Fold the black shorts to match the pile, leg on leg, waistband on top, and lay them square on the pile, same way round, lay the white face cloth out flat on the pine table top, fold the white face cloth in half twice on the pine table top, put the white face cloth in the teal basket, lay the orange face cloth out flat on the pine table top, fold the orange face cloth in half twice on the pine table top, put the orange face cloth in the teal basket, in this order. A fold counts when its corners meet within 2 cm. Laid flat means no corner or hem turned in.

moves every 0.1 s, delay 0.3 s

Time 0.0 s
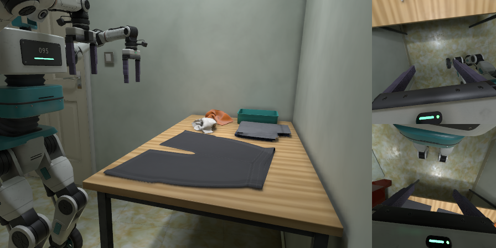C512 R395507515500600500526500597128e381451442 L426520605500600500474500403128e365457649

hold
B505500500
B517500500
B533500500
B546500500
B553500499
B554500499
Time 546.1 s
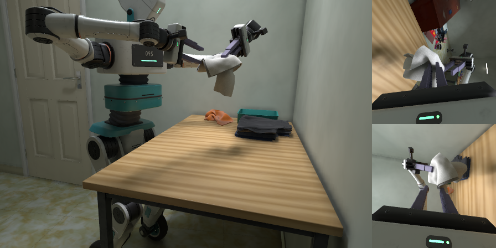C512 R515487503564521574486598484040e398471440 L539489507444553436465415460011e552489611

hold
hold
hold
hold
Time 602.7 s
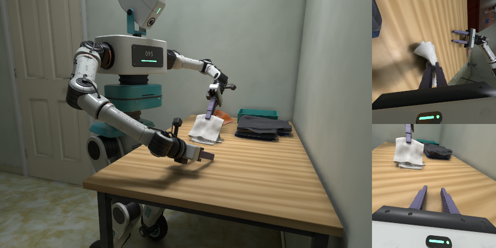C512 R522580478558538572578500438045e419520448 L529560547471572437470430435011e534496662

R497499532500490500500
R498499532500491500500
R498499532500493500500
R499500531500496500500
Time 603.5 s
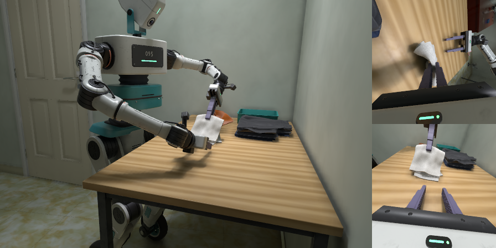C512 R521579504539538584591500458053e427521450 L529561547471572437470430435011e534496662

R500503522
R501503517
R500502511
R500501505
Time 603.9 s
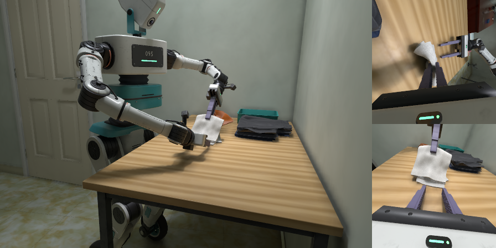C512 R521580517539538584591500458053e427522451 L529561547471572437470430435011e534496662

hold
hold
hold
R501500502
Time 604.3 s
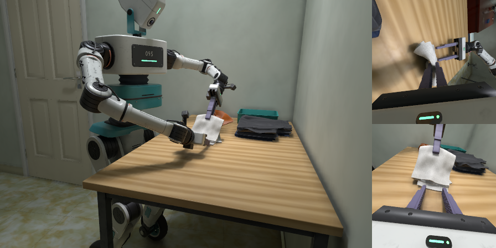C512 R521581522539537584591500458053e428523452 L529561547471572437470430435011e534496662

R502500505
R503500508 L501501501
R504500510 L501501502
R504500511 L501501502499499501500
R504500510 L501501503
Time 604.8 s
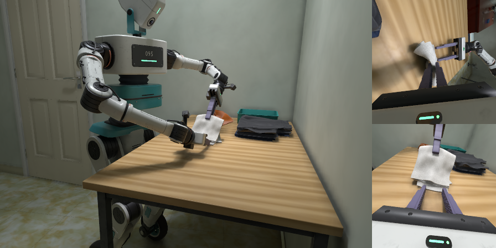C512 R521581523539537584591500458053e429523452 L529561547471572437470430435011e534496662

R504499509 L502503505499500501500
R505500509 L503504506498500501500
R504500507 L504504508
R502500505 L504505509499500500500
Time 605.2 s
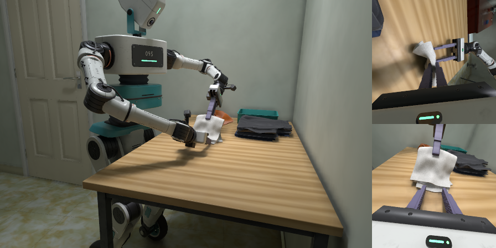C512 R523581528539537584591500458053e431524454 L529561548471571436471430435011e533496663

R502500504 L504505508499500500500
R502500505 L504506508499500501500
R502500505 L504507508498500501500
R502500505 L503506508
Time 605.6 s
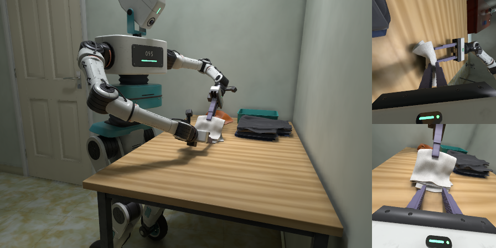C512 R525581531539538584591500458053e433524455 L531563552470569434471428437011e531495665

R502500504 L503506508499500501500
R502500504 L504507508499500501500
R502500504 L504507507498500501500
R502500504 L503507507
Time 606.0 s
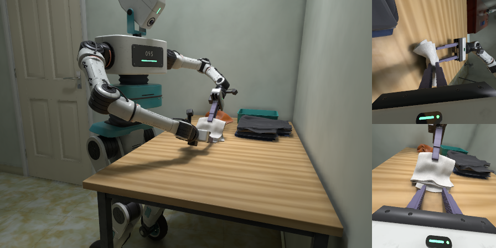C512 R526581533539537584591500458053e434525456 L533566555469568433472426439011e529494667

R502500504 L503507508499500500500
R502500504 L503507507498500501500
R501500503 L502506506
R501500502 L502504504
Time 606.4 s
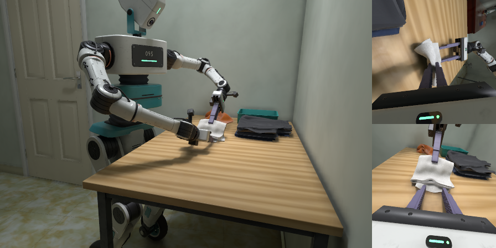C512 R526581535539537584591500458053e435525456 L534569558469566432473425440011e528494668

L501502502
hold
hold
hold
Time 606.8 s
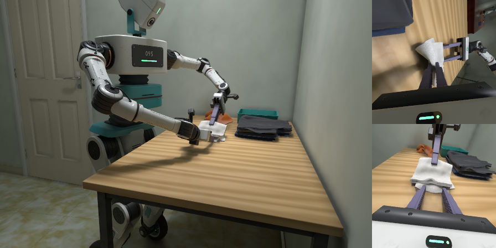C512 R527581536539537584591500458053e436525457 L535571561468564431473424441011e528494668

hold
R498500497
R496499492
R494498487
R493497484e493494492 L499499499
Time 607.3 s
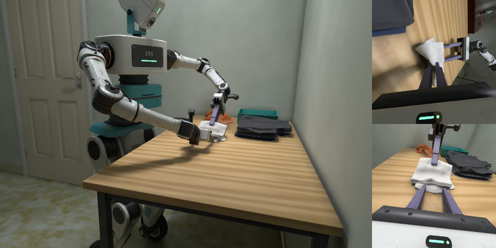C512 R527581536539538584591500458053e436525457 L535571561468565431473424441011e528494668

R491496480 L498497498502500499500
R490495477 L498493496505500498500
R489495476 L497487494508500497500
R490493478 L496481492510500496500
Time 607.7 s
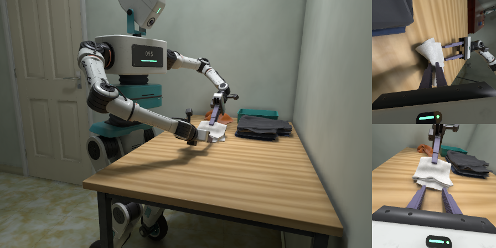C512 R524580530539538584591500458053e433524454 L535571561468565431473424441011e528494668

R492493481 L496478492510500495500
R493493484 L496477492510500496500
R493493485 L497477492509500496500
R493491485 L497477491509501496500e515499483
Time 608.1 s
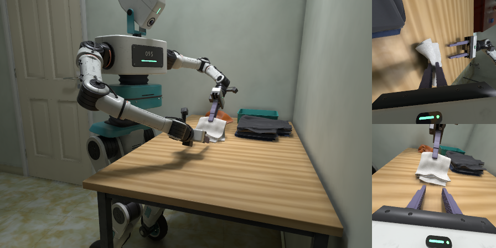C512 R520577520539538584591500458053e427521450 L534565558472575440469433432011e529493667

R494490485501500500500 L497477491510503496500
R494488486502499499500 L498477492510505495500
R494487488503499499500 L498477493509506494500
R495485489503500499500 L498475493509507494500
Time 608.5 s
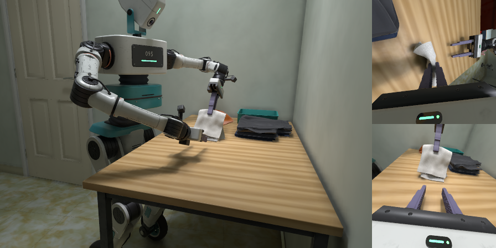C512 R517574513539537584591500458053e422518448 L532554554477584451464446424011e533493662

R495483489503500499500 L498475493510507494500
R495483489503500499500 L498476493510507495500
R495483489503500499500 L498477493510508494500
R495483489503500498500e493493496 L498477493509508494500
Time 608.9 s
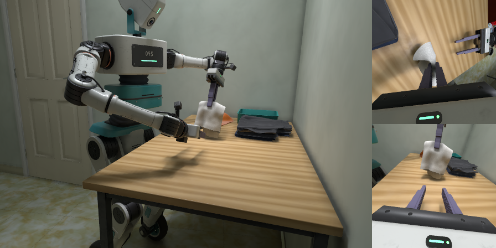C512 R514568508540533586591500458053e419517446 L531544551481592465453460421011e542493651

R495486488502500498500 L498480492509509494500
R495489488502500498500 L498483491507510495500
R495490488501500498500 L498486491504511496500
R494491488500501497500 L497486491502513498500
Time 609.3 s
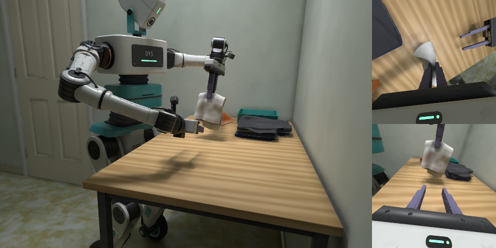C512 R512560503540529587591500458053e415514444 L530534548486597481441476423011e549489635

R494491488500501497500 L498486491500514498500
R495492488500501497500 L498487490500514498500
R495492488500501496500 L498487490500514498500
R494492489500501496500 L499487490500514498500
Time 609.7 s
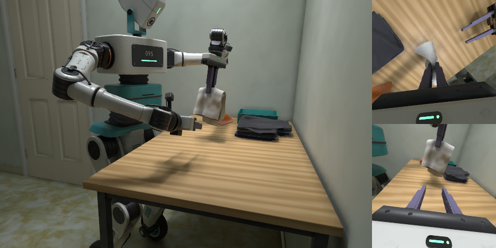C512 R509556498542527586590497457053e411512443 L529527544488599489427484434011e551484623

R495492488499501497500 L499488490500514498500e500490486
R495492488499501497500 L499488489500514498500e499485487
R495492488500502497500 L499488489500514498500e498482487
R495493488500502497500 L499488489500514498500e498486486
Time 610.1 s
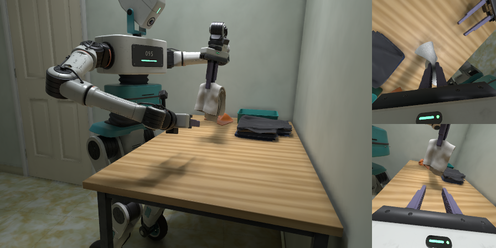C512 R507552492545525586589492455053e406511442 L529521540489599491414486451011e552482615

R495493488499501496500 L499489489500514498500e497485486
R495493488500501496500 L499490489500514498500e496483487
R494494488500501497500 L500489489500513498500e496485487
R494494488499501497500 L500489488500513498500e496487486
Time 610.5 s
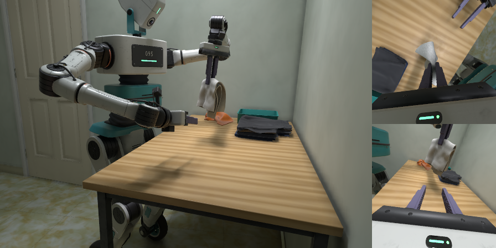C512 R505549487548524584587487453053e402510442 L528516535490599493405489470011e551475609

R495494488499501497500 L500490488500514498500e496489486
R495495488500501497500 L500491488500514498500e495487487
R495495488500501497500 L500492488500514498500e494485488
R495495488500501496500 L500492488500514498500e494488487
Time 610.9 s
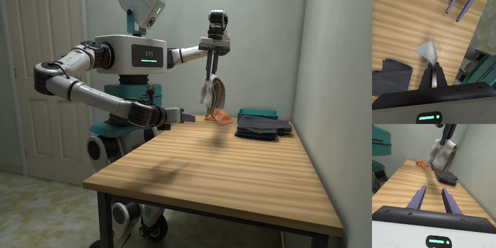C512 R502546482551522583586482452053e398508441 L528512530492600496401491490011e549469603

R494495488500501496500 L500492487500514498500e494492485
R495496488499501497497 L500493487500514498500e494492486
R495496488499501497500 L500494487499514497500e494491487
R495496488500501496500 L500494487499514498500e493489488
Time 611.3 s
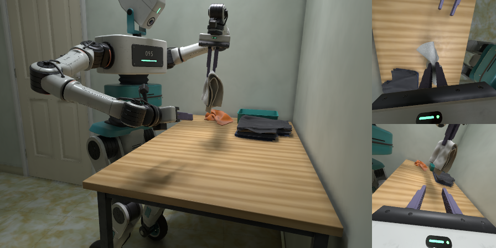C512 R500544477553519582584477451053e396508441 L528508525493600498401494512011e547463597

R495497488500502497500 L501495486500513498500e491488487
R495498488500502497500 L501496486500513498500e492491486
R494498488500501497500 L500497486500514498500e493496485
R495498488499501496500 L501497486500514498500
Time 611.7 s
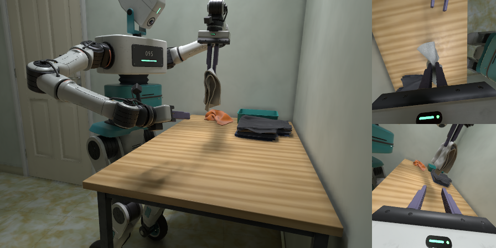C512 R497542471556517581582473450050e393507441 L528505519496600499405497532011e544459592

R496499489499501497500 L501498487500512498500
R496500491500501498500 L501499489499510498500
R497500494500501498500 L500499492499508499500
R498500496 L500499494500506499500
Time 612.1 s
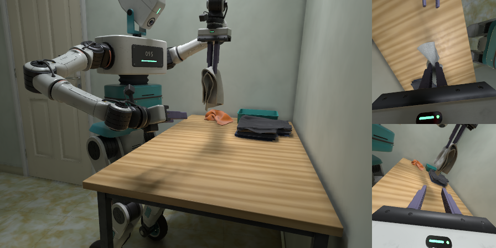C512 R495541466558515580579468448050e391507442 L528504513498600500414499551011e540457585

L500500497
R500500499
hold
hold
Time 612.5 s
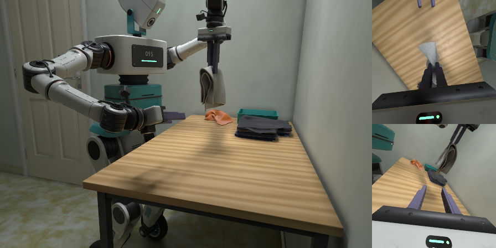C512 R494541463560514579578466447050e390508442 L528504509500600500420500560011e539457581

hold
hold
hold
hold
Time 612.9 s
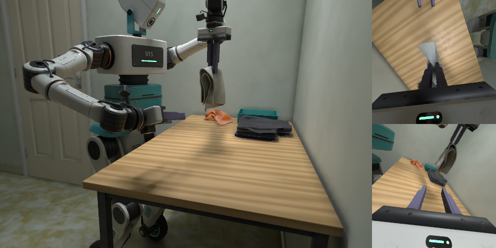C512 R494541463560514579578466447050e390508442 L528504509500600500420500560011e539457581

hold
hold
hold
hold
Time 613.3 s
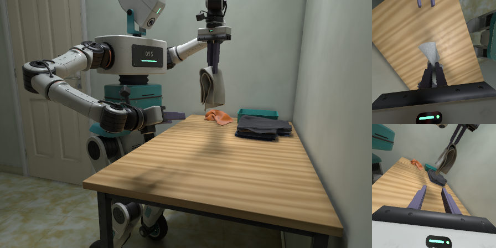C512 R494541463560514579578466447050e390508442 L528504509500600500420500560011e539457581

hold
hold
hold
hold
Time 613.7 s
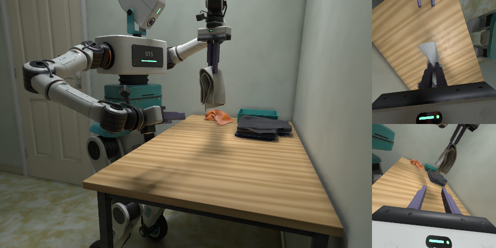C512 R494541463560514579578466447050e390508442 L528504510500600500420500560011e539457581

hold
R501497503501499500500
R503494506502499501500
R506490510504498502500
R508486513506498503500
R510483517507497503500
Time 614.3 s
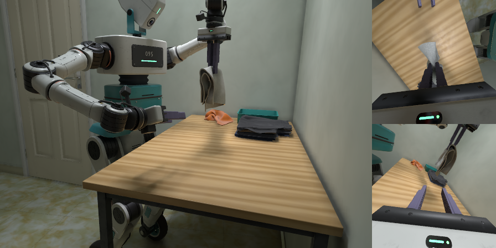C512 R494541464559513580579467448050e390508442 L528504509500600500420500560011e539457581

R511481520507496503503e512497498
R512480520508496504500
R512479520508497504500
R511480521508497504500
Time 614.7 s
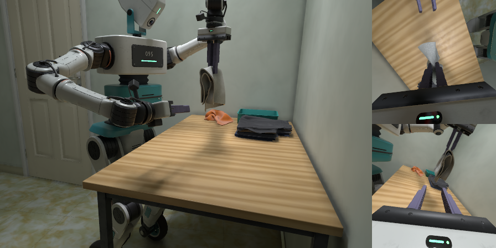C512 R498534471555509583582475448050e393508442 L528504509500600500420500560011e539457581

R511479520508497504504
R512480520508496504500
R512480519508497503500
R510482517507497503500
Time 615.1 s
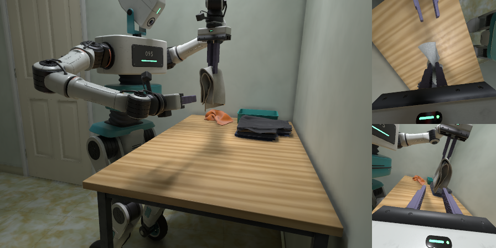C512 R503525479551502586586487450055e398507441 L528504509500600500420500560011e539457581

R508485515506498503500
R506489511505498502500
R504493507503499501500
R502496503
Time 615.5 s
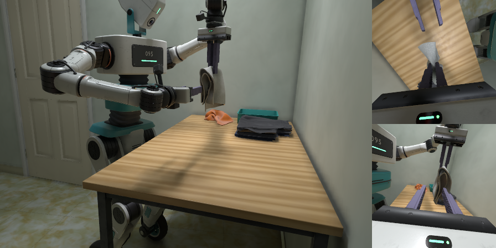C512 R508517487546494589589496454054e404508441 L528504510500600500420500560011e539457581

R501498501501500500500
R500500500
R500501500
hold
